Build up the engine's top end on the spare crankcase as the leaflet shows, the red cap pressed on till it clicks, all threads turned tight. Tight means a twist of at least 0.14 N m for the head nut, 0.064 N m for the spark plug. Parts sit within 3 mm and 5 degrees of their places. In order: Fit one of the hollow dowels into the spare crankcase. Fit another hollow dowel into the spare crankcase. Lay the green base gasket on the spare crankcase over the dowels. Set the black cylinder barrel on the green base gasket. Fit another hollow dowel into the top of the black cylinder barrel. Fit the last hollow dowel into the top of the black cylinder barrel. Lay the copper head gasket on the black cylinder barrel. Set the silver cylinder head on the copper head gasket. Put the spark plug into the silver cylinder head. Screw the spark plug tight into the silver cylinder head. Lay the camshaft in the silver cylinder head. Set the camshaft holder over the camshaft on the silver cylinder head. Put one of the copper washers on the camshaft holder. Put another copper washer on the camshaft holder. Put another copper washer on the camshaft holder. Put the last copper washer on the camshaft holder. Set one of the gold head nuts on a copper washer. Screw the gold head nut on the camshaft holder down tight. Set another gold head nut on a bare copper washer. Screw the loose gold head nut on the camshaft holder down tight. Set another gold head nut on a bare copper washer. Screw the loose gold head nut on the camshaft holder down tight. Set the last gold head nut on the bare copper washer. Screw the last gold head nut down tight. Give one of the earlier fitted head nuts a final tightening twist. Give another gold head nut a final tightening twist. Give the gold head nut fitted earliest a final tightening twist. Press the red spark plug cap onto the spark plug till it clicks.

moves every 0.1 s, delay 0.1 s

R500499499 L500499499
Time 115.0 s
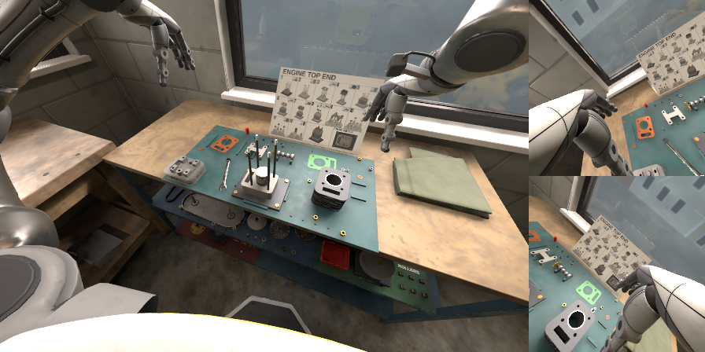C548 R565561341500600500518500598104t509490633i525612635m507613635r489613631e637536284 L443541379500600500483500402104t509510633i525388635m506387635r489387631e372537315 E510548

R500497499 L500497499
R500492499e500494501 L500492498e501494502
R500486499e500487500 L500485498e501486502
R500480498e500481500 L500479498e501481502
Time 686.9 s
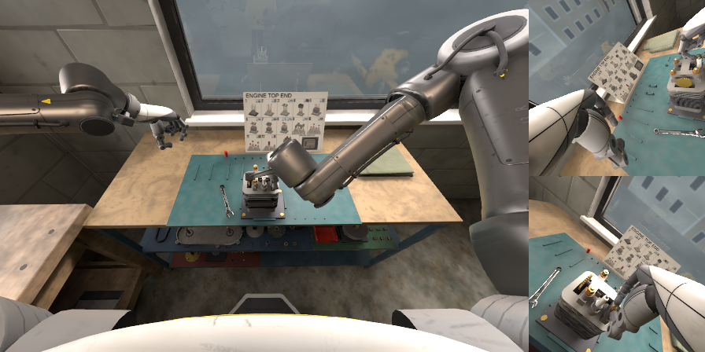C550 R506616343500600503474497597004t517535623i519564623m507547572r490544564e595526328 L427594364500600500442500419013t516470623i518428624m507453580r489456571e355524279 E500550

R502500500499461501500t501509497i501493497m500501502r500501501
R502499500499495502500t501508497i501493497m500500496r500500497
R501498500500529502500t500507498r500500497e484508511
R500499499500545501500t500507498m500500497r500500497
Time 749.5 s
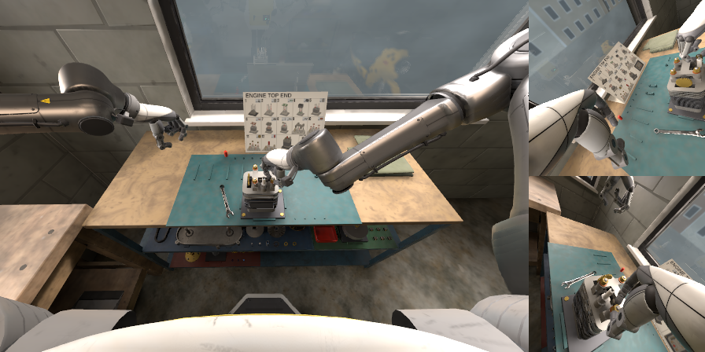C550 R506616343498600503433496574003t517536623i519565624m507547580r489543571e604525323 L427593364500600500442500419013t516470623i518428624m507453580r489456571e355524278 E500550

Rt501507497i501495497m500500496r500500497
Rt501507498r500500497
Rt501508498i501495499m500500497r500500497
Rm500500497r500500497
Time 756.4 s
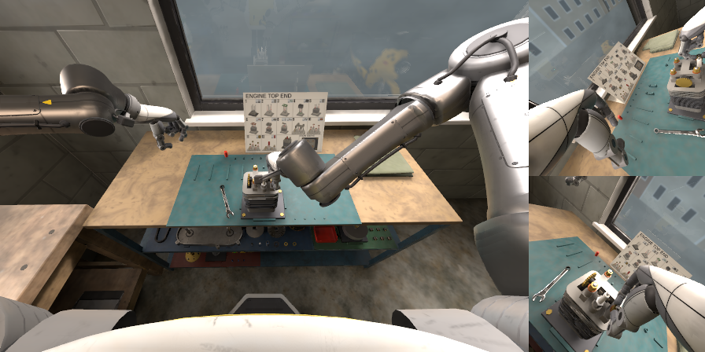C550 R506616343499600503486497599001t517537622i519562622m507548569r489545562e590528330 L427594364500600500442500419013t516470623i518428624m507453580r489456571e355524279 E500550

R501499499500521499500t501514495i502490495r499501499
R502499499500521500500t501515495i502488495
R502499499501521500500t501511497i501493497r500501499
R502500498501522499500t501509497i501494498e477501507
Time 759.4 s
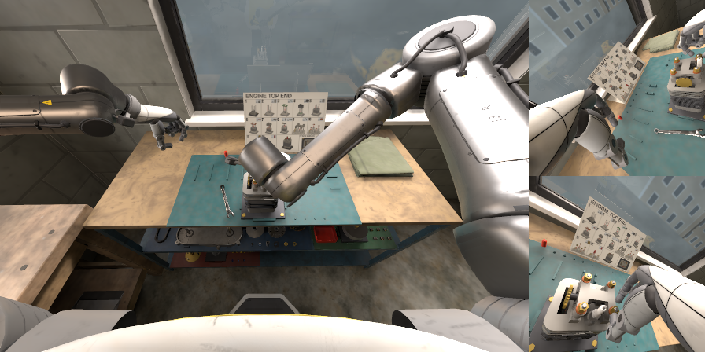C550 R506612342501600503542497591010t517532622i518569623m507547580r489544571e574525334 L427594364500600500442500419013t516470623i518428624m507453580r489456571e355524278 E500550

R492479499500483500500e510486494
R487489499500473500500e513495495
R485496499500468500500e517501496
R484499499500467501500e518504496
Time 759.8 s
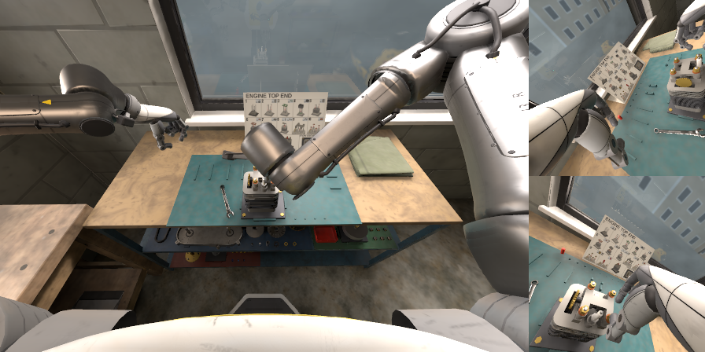C550 R502605343501600503514497599010t517532622i518569623m507547580r489544571e579520332 L428593364500600500442500419013t516470623i518428624m507453580r489456571e356524279 E500550

R483500499500466501500
R483500499500466501500
R485504500500470501500
R488510499500475501500e514511500
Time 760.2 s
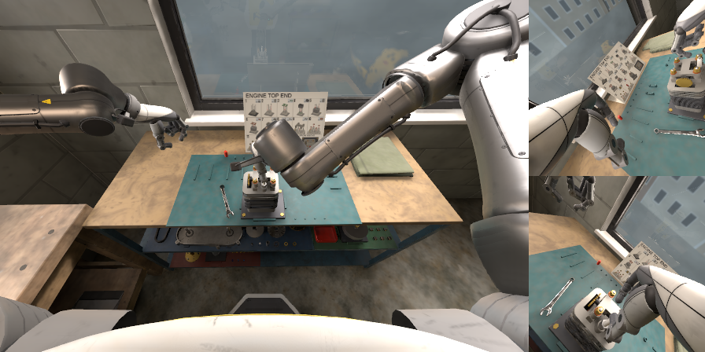C550 R494605343500600503466497594010t517532622i518569623m507547580r489544571e585522330 L427593364500600500442500419013t516470623i518428624m507453580r489456571e355524278 E500550

R494514499500484501500e508513501
R498514499
R501510499
hold
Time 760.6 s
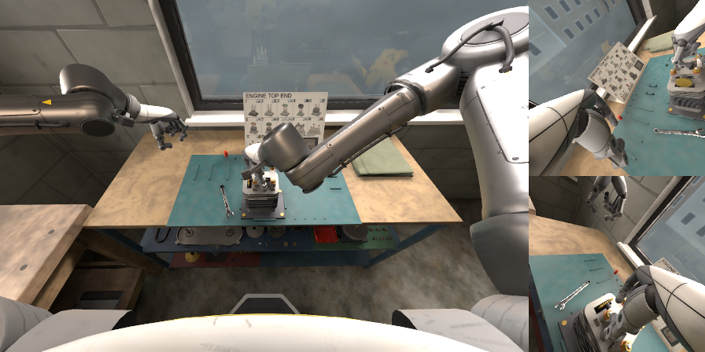C550 R491611342499600503449497586010t517532622i518569623m507547580r489544571e587527331 L427594364500600500442500419013t516470623i518428624m507453580r489456571e355524278 E500550

hold
R501499498
hold
hold
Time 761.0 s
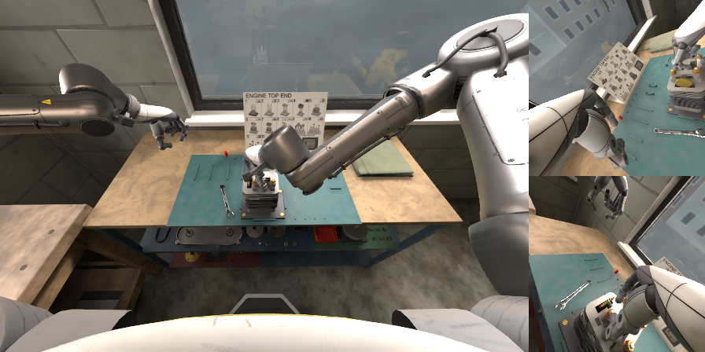C550 R491611343499600503449497586010t517532622i518569623m507547580r489544571e587527331 L427593364500600500442500419013t516470623i518428624m507453580r489456571e355524278 E500550

R501505499
R502510499
R502511499
R502509499
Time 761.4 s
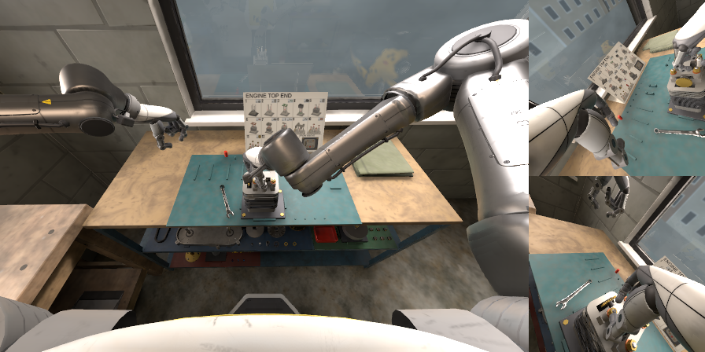C550 R492614343499600503449497586010t517532622i518569623m507547580r489544571e587530332 L427594364500600500442500419013t516470623i518428624m507453580r489456571e355524278 E500550

R501505498
R501502498
hold
hold
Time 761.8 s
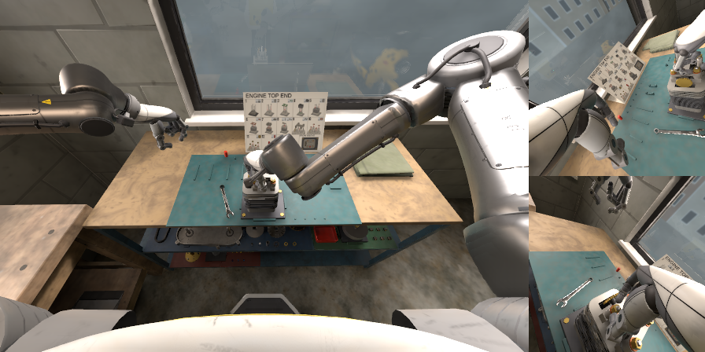C550 R492616343499600503449497586010t517532622i518569623m507547580r489544571e587532332 L427594364500600500442500419013t516470623i518428624m507453580r489456571e355524278 E500550

Rt500502500i499499501
Rt501505500i500496501
Rt501505500
Rt500502499i500498499
Rt500504499i500496498m500500499r500500499
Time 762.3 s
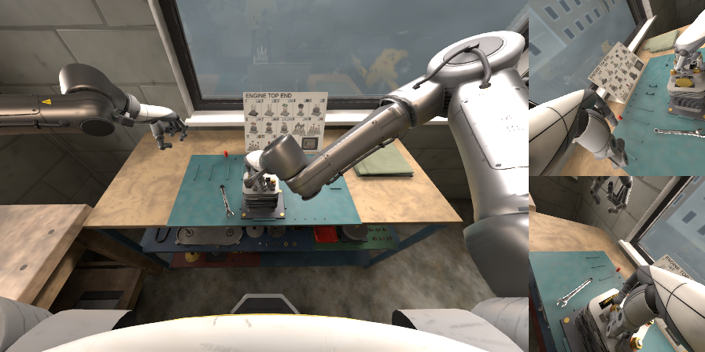C550 R492616343499600503449497586005t517535623i518566624m507547580r489544571e587532332 L427593364500600500442500419013t516470623i518428624m507453580r489456571e355524278 E500550

Rt500507498i501494497m500500496r500500497
Rt500507498
Rt501507498i501495498m500500497r500500497
Rt501507498m500500497r500500497
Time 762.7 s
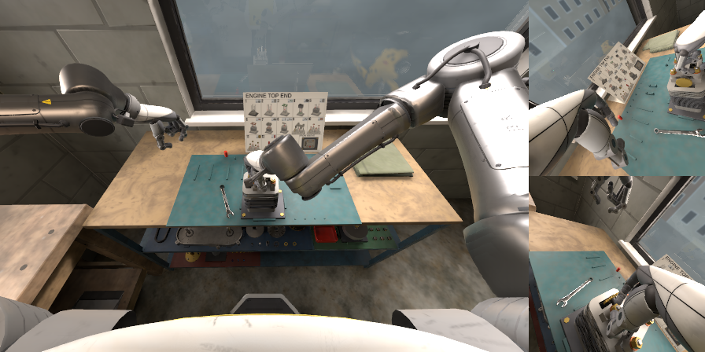C550 R492616343499600503449497586002t517537622i519563623m507547576r489544568e587532332 L427593364500600500442500419013t516470623i518428624m507453580r489456571e355524278 E500550

Rt500505499i500497500m500500497r500500497
Rt500506498i500497499m500500497r500500497
Ri501496499m500500497r500501497
Rt501507498i501496498m500500497r500501497
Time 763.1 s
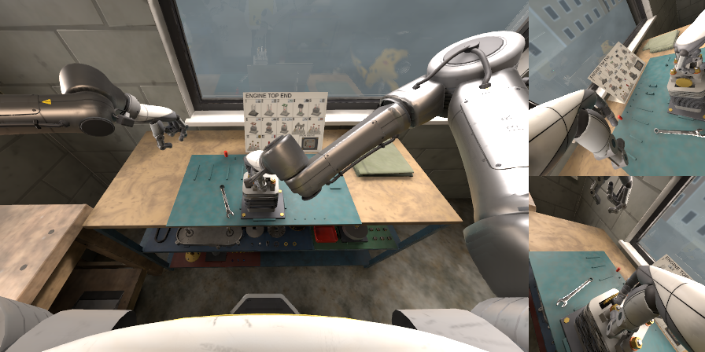C550 R492616343499600503449497586002t517537622i519563623m507547572r489544564e587532332 L427593364500600500442500419013t516470623i518428624m507453580r489456571e355524278 E500550

R501499499500501500500t501508498i501495498m500500497
R500499499500509500500t501513495i501491495m500501498r500501498
R500499499500518500500t501515494i502489494m500501498e484501506
R500499499500523500500t501514495i502490495r500501499
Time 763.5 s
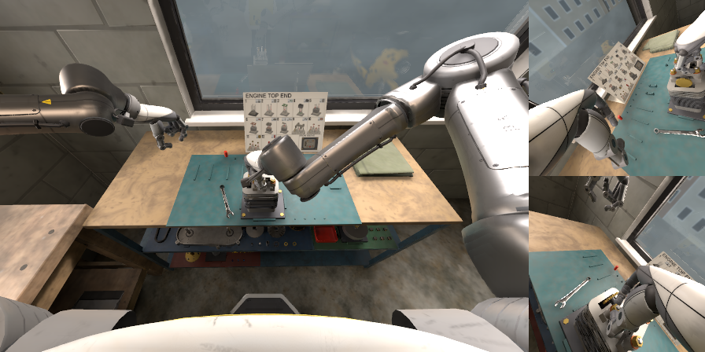C550 R491616342499600503461497592002t517537622i519562622m507548569r489545561e584533333 L427593364500600500442500419013t516470623i518428624m507453580r489456571e355524278 E500550

R500499499500524500500t501515494i502489494r500501499
R501499499500524500500t502515494m500500499e476502506
R501499500501524500500t502515494
R502499499501524499500t501514495i502489495
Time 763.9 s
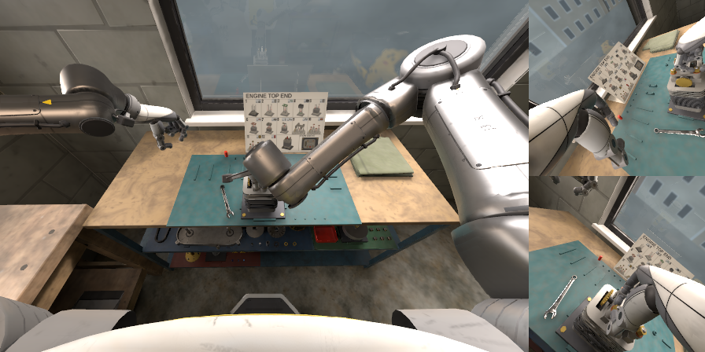C550 R492616342499600503494497600002t517537622i519562622m507548568r489546561e574534336 L428594364500600500442500419013t516470623i518428624m507453580r489456571e356524279 E500550

R502499499500524499500t501515494e476503504
R501499499500523500500t501512495i501491496
R501499499501523500500t501508497i501495498
R501499499501523499500t501509497i501494498
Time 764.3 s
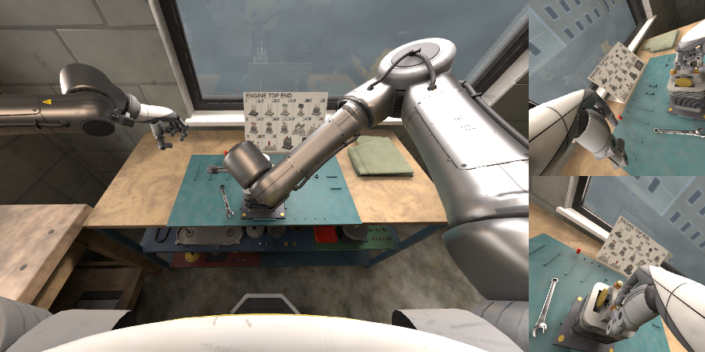C550 R492616342500600503528497596001t518538622i519562622m507548568r489546560e565536337 L428593364500600500442500419013t516470623i518428624m507453580r489456571e356524278 E500550

R501499498500524499500t501511496i501493497e479504502
R500499498500524500500t501512496i501492496e477497500
R500500499500522500500t501511496i501492496e478488499
R501499499500513499500t501509497i501493497
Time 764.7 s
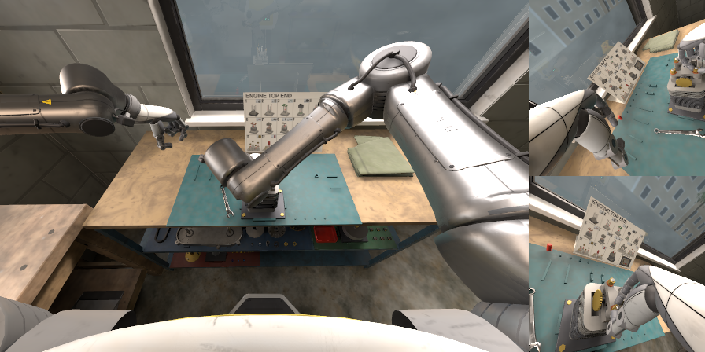C550 R492616342501600503559497581001t518538622i519562623m507548568r489546560e556534337 L428593364500600500442500419013t516470623i518428624m507453580r489456571e356524278 E500550

Rt501507498i501495498
R502499498500501500500t501506498i501496498
Rt501507497i501494497
Rt501509497i501493496
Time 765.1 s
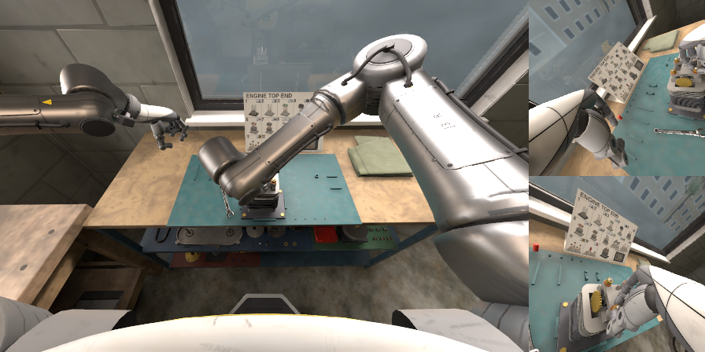C550 R492616342502600503562497578001t518538622i519563623m507548568r489546560e555534337 L428594364500600500442500419013t516470623i518428624m507453580r489456571e356524278 E500550

Rt501507498i501494497
Rt500502499i500498499
Rt500499500i501500500
Ri500501500
Rt500499500i500501500
Rt500499500i500501500
Rt499497500i499503500
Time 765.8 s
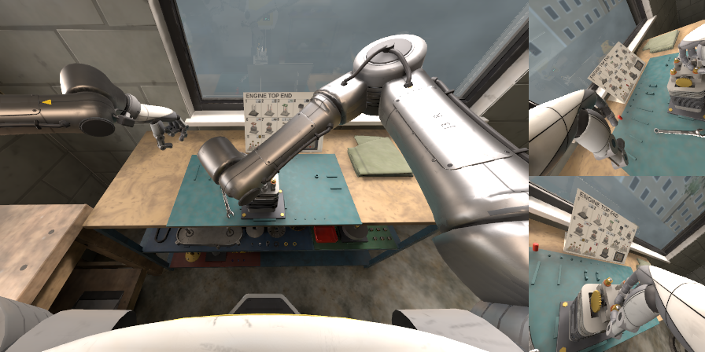C550 R492616342502600503562497578004t517536622i519565623m507548568r489546560e555534337 L428594364500600500442500419013t516470623i518428624m507453580r489456571e356524278 E500550

Rt499496500i499504500
Ri499504500
Rm500499505r500498504
Rm500499506r500497507
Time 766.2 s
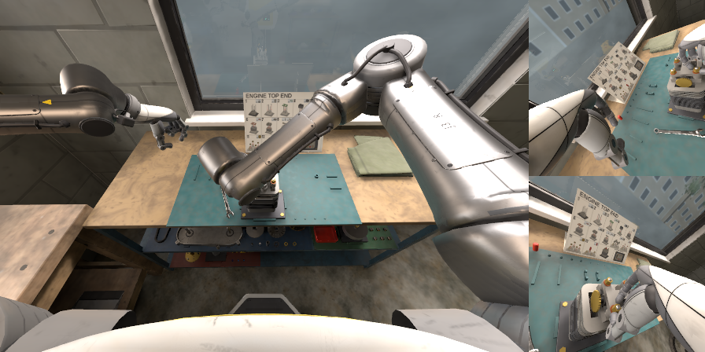C550 R492616342502600503562497578010t517532622i518569623m507548569r489546561e555534337 L428594364500600500442500419013t516470623i518428624m507453580r489456571e356524278 E500550

Rm500500507r500497507
Rm500500507r500499506
Rm499500506r500500504
hold
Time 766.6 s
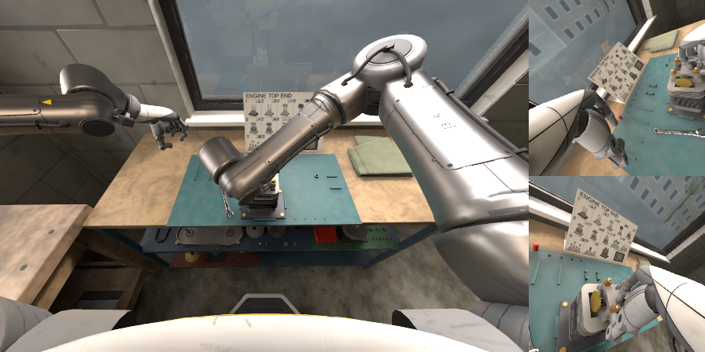C550 R492616342502600503562497578010t517532622i518569623m507547578r489543569e555534337 L428594364500600500442500419013t516470623i518428624m507453580r489456571e356524278 E500550

R501500499500497500500r500500502
R501500500500483500500m500500501e509493499
R502499500500468500500
R502498499500461500500
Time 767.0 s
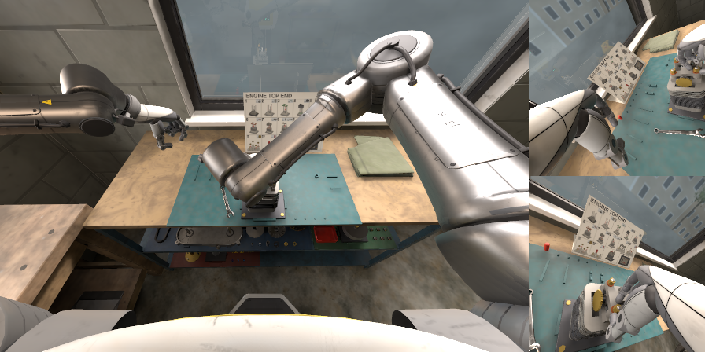C550 R492616343502600503542497591010t517532622i518569623m507547579r489543571e559531337 L428594364500600500442500419013t516470623i518428624m507453580r489456571e356524278 E500550

R502499498500460501500m500500501
R502500499500459501500e541496495
R502500499500459501500
R502499499500459501500e545497491
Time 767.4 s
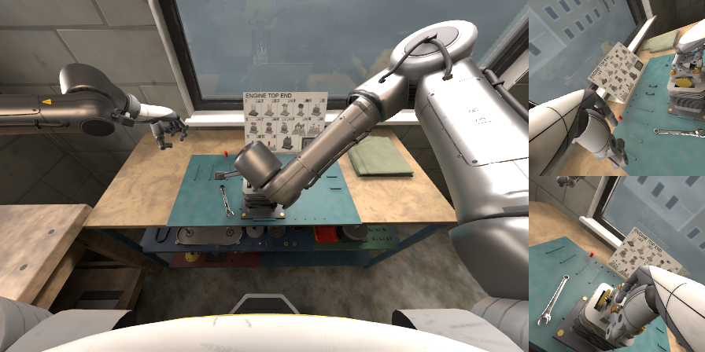C550 R491616343500600503484497599010t517532622i518569623m507547580r489543571e574529335 L428593364500600500442500419013t516470623i518428624m507453580r489456571e355524278 E500550

R501499499500459501500
R502499499500459501500e539495488
R502499499499462501500t500502500i500499500
R502499500499476502500t501505500i500496500
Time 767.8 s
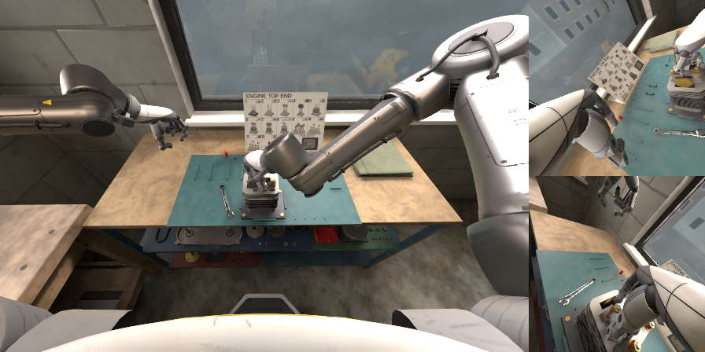C550 R491616343499600503432497574010t517532622i518569623m507547580r489543571e589526330 L427594364500600500442500419013t516470623i518428624m507453580r489456571e355524278 E500550

R501499500499490502500
R501499499500498501500t501505500i501495500
Rt500501500i501495500
Rt500503499i500498499m500500499r500500499
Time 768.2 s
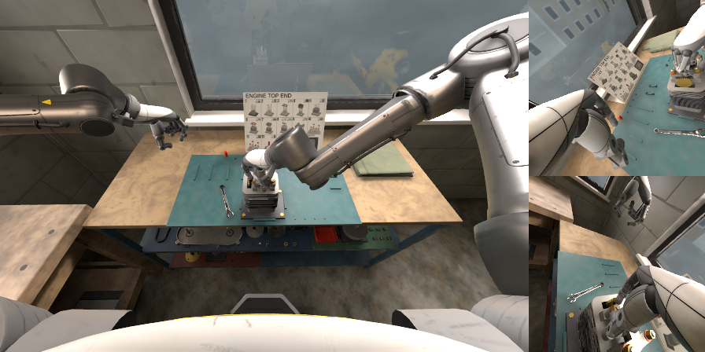C550 R492616343498600502426497568003t517536623i519565624m507547580r489543571e591527329 L427594364500600500442500419013t516470623i518428624m507453580r489456571e355524278 E500550

Rt500505498i500497498m500500497r500500497
Rt501507497i501496497m500500496
Rt501507498i501496498r500500497
Rt501508498i501496499m500500497r500500497
Rt500507498m500500497r500500497
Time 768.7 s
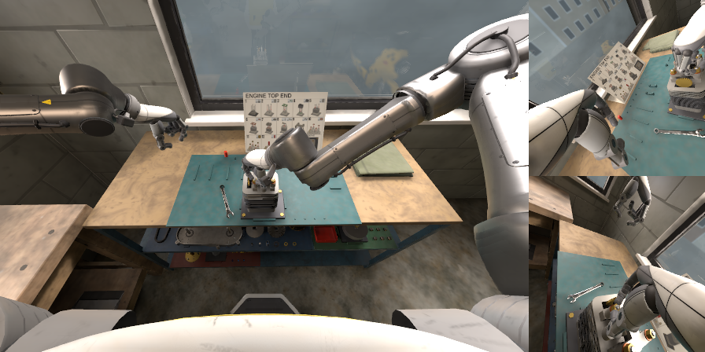C550 R491616343498600502426497568001t518537622i519563622m507547576r489543568e591527329 L427594364500600500442500419013t516470623i518428624m507453580r489456571e355524278 E500550

Rt500507498i500496499m500500497r500500497
Ri500495498m500500497r500501497
R500499499500502500500t501509497i501494497m500500497r500501497
R500499499500514500500t501514495i502490495m500500497r500501497
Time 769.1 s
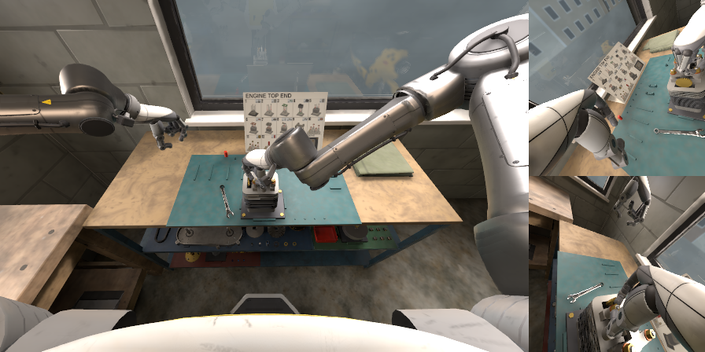C550 R491616343497600502427497568001t518537622i519562623m507547573r489544564e591527329 L427594364500600500442500419013t516470623i518428624m507453580r489456571e355524278 E500550

R500499499500526500500t501515495i502489495m500500497r500501498e483505508
R500499498500532500500t502515495i502489495m500501497r500501498
R499499498500533500500t502515495r500501499e470504510
R500502498500533499500t501515494i501491495r500501499
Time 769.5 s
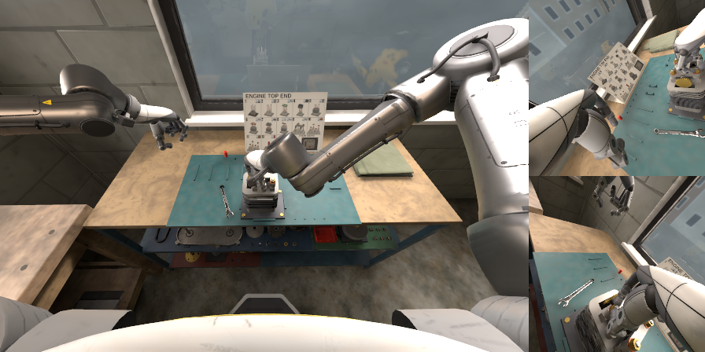C550 R491615343497600503456496590000t518538622i520559621m507548569r489545561e583529333 L427594364500600500442500419013t516470623i518428624m507453580r489456571e355524279 E500550

R502506500500534498500t502516495i501492497m500501499e462506509
R502507500500534499500t502516494e462507508
R502506499500534499500t501516494i501491497e464508507
R501506499500534499500t502516494e465510506
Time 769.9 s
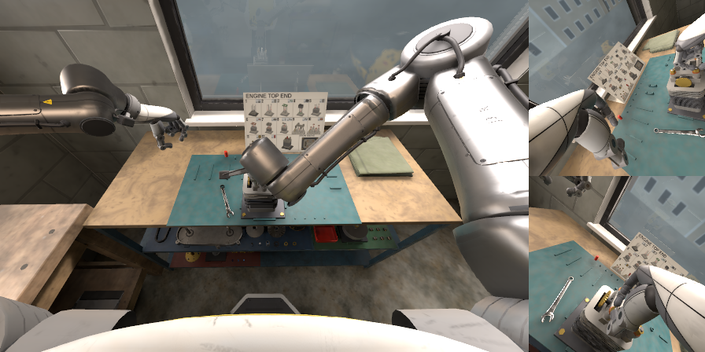C550 R492614343499600503503497600000t517537622i521559620m507549568r489546561e569530336 L427594365500600500442500419014t516470623i518428624m507453580r489456571e356524279 E500550

R502506499500534499500t502516494e466510504
R502506498500534499500t502516494e469511503
R502506498500532499500t502516494e472512502
R503506497500520499500t501516494
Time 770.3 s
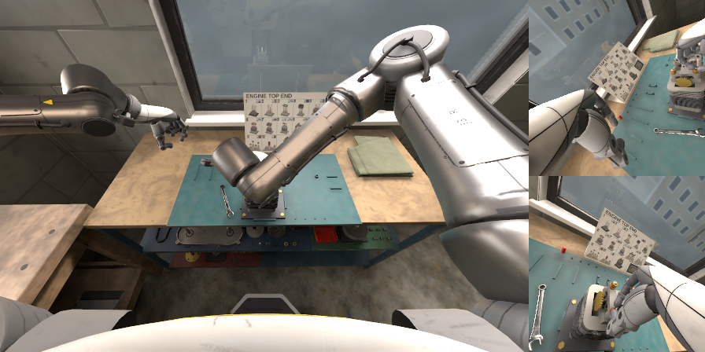C550 R491614343501600503554497584000t518538622i520559620m507549567r489546561e557532337 L428594364500600500442500419014t516470623i518428624m507453580r489456571e356524279 E500550

Rt501516494i501492497
Rt501511496i500496499m500499503r500500502
Rt500502499i499504502m500498508r500499506
Rt499495500i498510504m500500509r500500508
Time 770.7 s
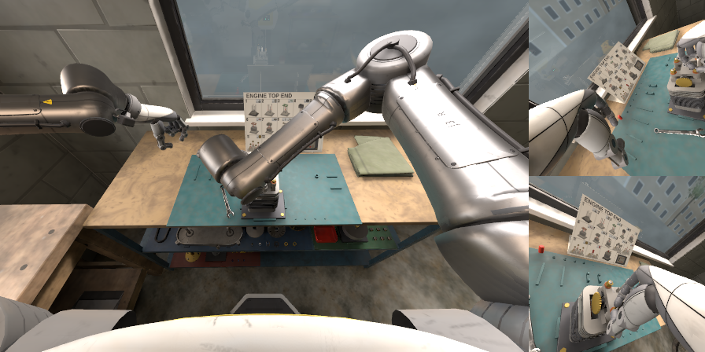C550 R491614343502600503559496581000t518538622i520559620m507548568r489546562e556533337 L428594364500600500442500419014t516470623i518428624m507453580r489456571e356524279 E500550

Rt499494500i498511504m499501509r500497508
R504505498499501500500i497512505m499502508r500499505
Ri497512506m499501506r500498503
Ri497512506r500500501
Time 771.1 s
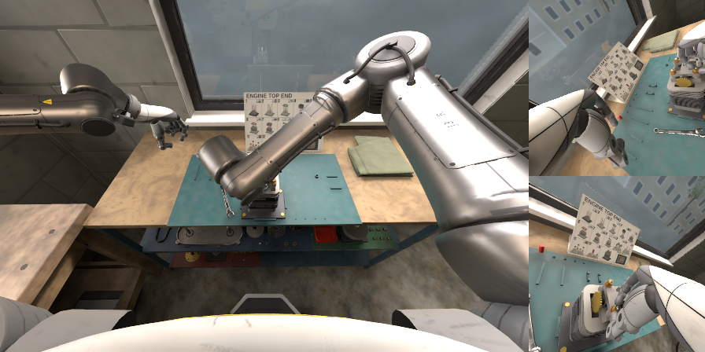C550 R491615343501600503559497581006t517533622i520562619m507547578r489544570e556533337 L428594364500600500442500419013t516470623i518428624m507453580r489456571e356524279 E500550

Ri497514507m500500501
Ri496516508
Ri496517508
Ri496519509
Ri496520509
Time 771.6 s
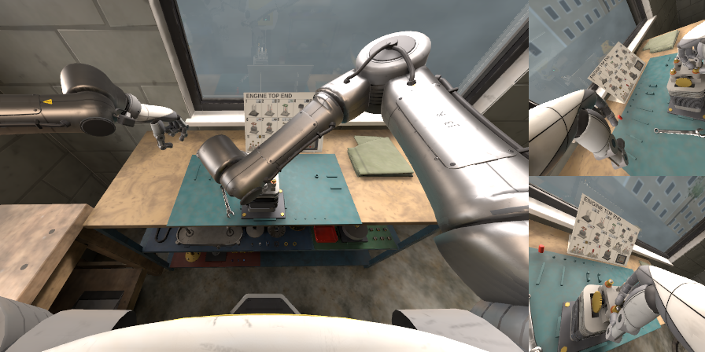C550 R492615343502600503559497580011t517532622i517573625m507547580r489543571e556533337 L428594364500600500442500419013t516470623i518428624m507453580r489456571e356524279 E500550

Ri499504501
Ri501493498
Ri502489496
R500500498i502491497
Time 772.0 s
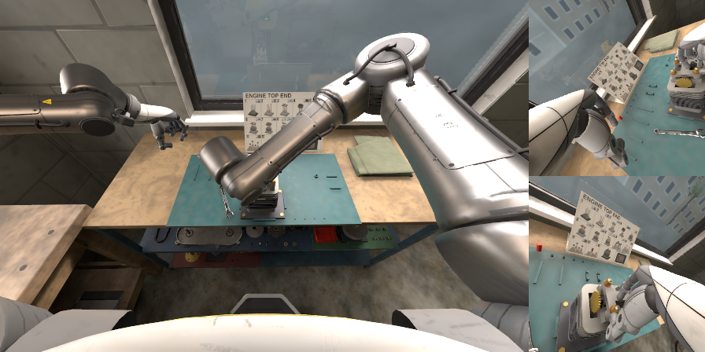C550 R492616342502600503559497580012t517532622i517574625m507547580r489543571e555534337 L427593364500600500442500419013t516470623i518428624m507453580r489456571e355524278 E500550

hold
R502499499500498500500
R502499499500489500500i500499500
R502499499500479500500
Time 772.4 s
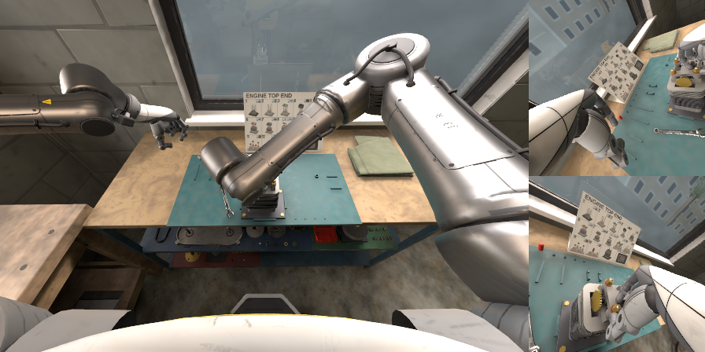C550 R492616342502600503554497584010t517532622i518570624m507547580r489543571e557533337 L428594364500600500442500419013t516470623i518428624m507453580r489456571e356524278 E500550

R501499499500473500500
R501499499500474501500t500501500i500498500e521495498
R501499499500484501500t501504500i500495500
hold
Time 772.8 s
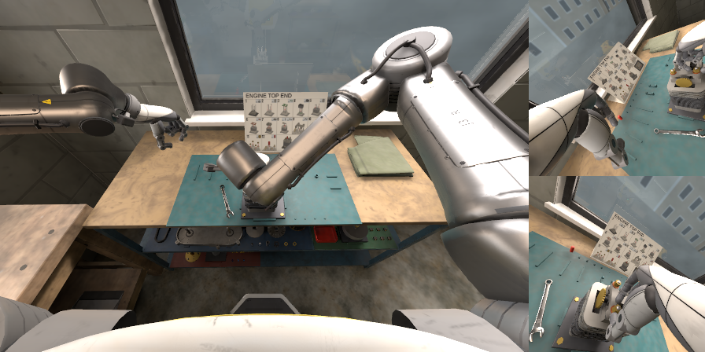C550 R491616342501600503524497597008t517533622i518568624m507547580r489543571e564531336 L428593364500600500442500419013t516470623i518428624m507453580r489456571e355524278 E500550

Rt501504500i501495500
Rt500502500i500498499
Rt500505499i501494498m500500498r500500498
Rt501509497i501491496m500500496r500500497
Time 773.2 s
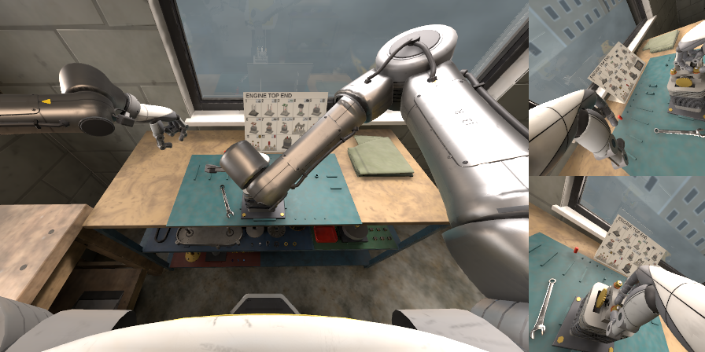C550 R492616342501600503523497597003t517536622i519564623m507547579r489544571e564531336 L428593364500600500442500419013t516470623i518428624m507453580r489456571e356524278 E500550

Rt501510497r500500497
Rt500509497i501492497m500500497r500500497
Rt500508498i501493498m500500497r500500497
Rt500507498i501494498m500500497r500500497
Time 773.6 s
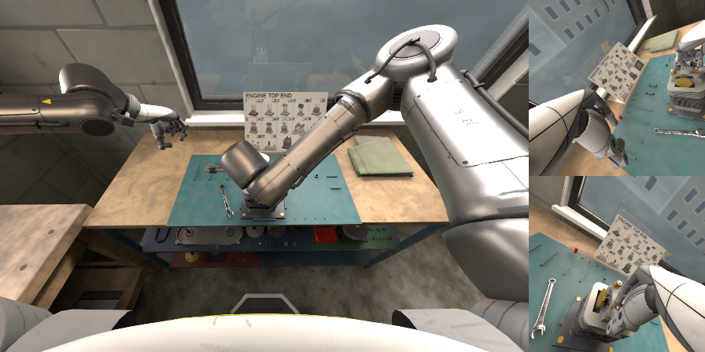C550 R492616342501600503523497597001t518538622i519562623m507547575r489544567e564531336 L428593364500600500442500419013t516470623i518428624m507453580r489456571e356524278 E500550

Rt500507498i501494497m500500497r500500497
Rt501511496i502491495m500500497r500501497
Rt501511496i502490495m500500497r500501497
Rt501512496m500500497
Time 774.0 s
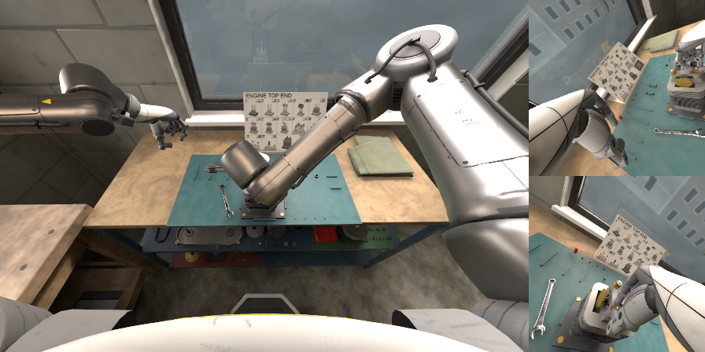C550 R492616342501600503523497597001t518538622i519562623m507547571r489544563e564531336 L428593364500600500442500419013t516470623i518428624m507453580r489456571e356524278 E500550

Rt501512496i502490495m500501497r500501498
hold
hold
Rt501512496m500501499r500501499
hold
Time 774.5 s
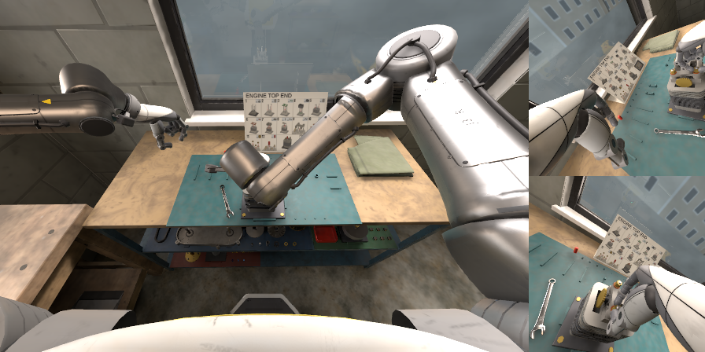C550 R492616342501600503523497597001t518538622i520562623m507549568r489546560e564531336 L428593364500600500442500419013t516470623i518428624m507453580r489456571e356524279 E500550

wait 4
Rt500506498i500495498
Rt500501500i500499500
Rt500499500i500501500
Rt500499500
Rt500499500i500501500
Rt500499500i500501500
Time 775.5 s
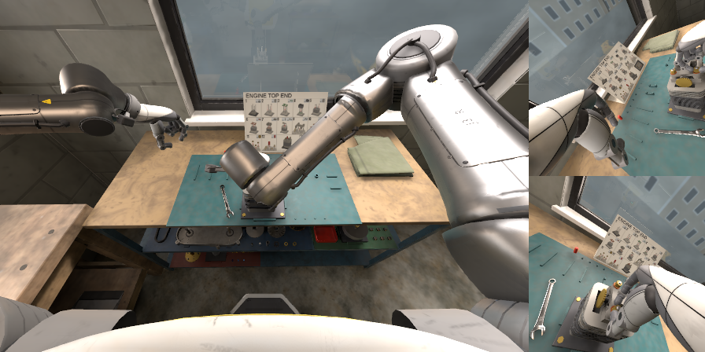C550 R492616342501600503523497597005t517535622i519564623m507549567r489546560e564531336 L428593364500600500442500419013t516470623i518428624m507453580r489456571e356524278 E500550

Rt500498500i500502500
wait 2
Ri499501500m500499505r500498505
Ri499501500m500498508r500497507
Ri499501500m500499509r500498508
Ri500501500m500499507r500499506
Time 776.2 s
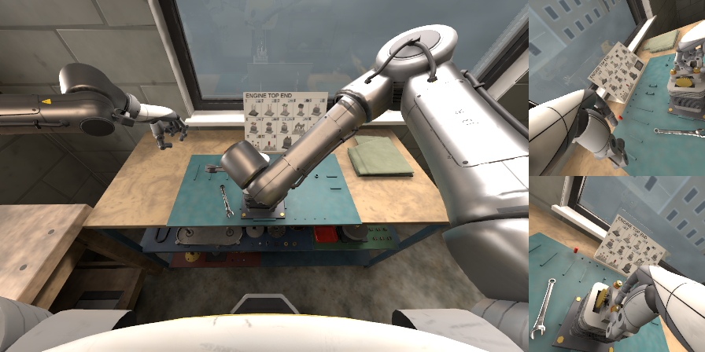C550 R492616342501600503523497597006t517534622i519566623m507547575r489543567e564531336 L428593364500600500442500419013t516470623i518428624m507453580r489456571e356524278 E500550

Ri500501500m500500502r500500504
Rm500500502
R501499499500495500500m500500502
R501499499500486500500
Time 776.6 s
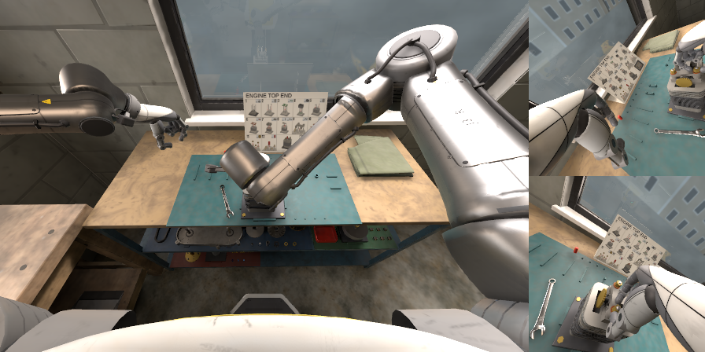C550 R491616342501600503523497597007t517534622i519567624m507547578r489543571e565531336 L428593364500600500442500419013t516470623i518428624m507453580r489456571e356524278 E500550

R502499498500479499500m500500502
R502499498500476499500
R501499499500476500500
R501500499500476500500
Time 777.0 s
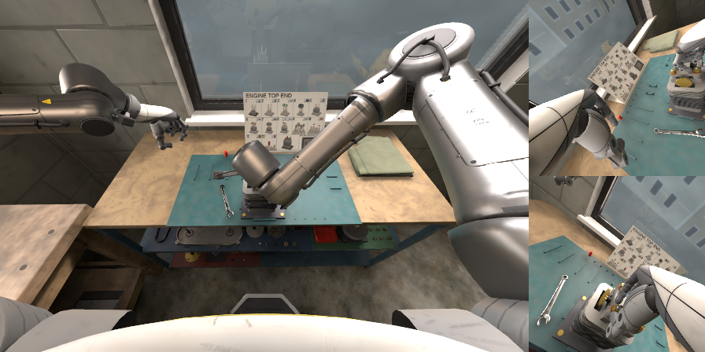C550 R491616342502600503492497600007t517534622i519567624m507547580r489543571e573530335 L428593364500600500442500419013t516470623i518428624m507453580r489456571e356524278 E500550

R502499499500476500500
R502499499499476500500
R501499499499477500500
R501499499500482500500
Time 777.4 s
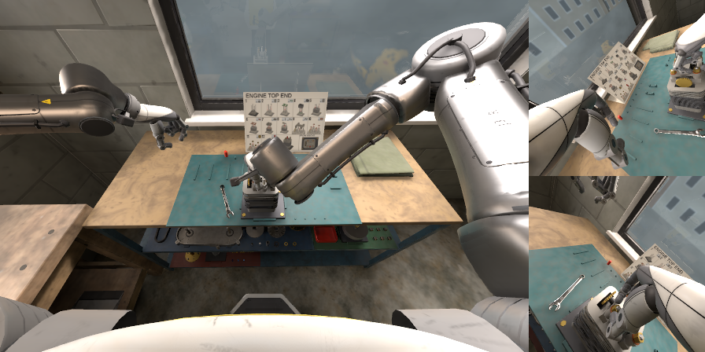C550 R491616342502600503459498591007t517534622i519567624m507547580r489543571e583530333 L427593364500600500442500419013t516470623i518428624m507453580r489456571e355524278 E500550

R502499499500491501500
hold
hold
R501500498
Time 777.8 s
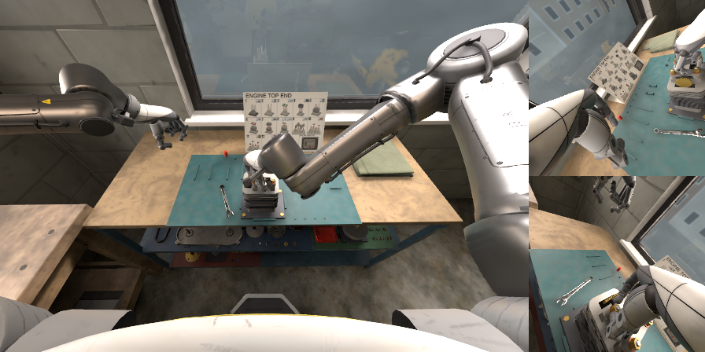C550 R491616342501600503448498585007t517534622i519567624m507547580r489543571e586530332 L427593364500600500442500419013t516470623i518428624m507453580r489456571e355524278 E500550

hold
R501499498
hold
hold
hold
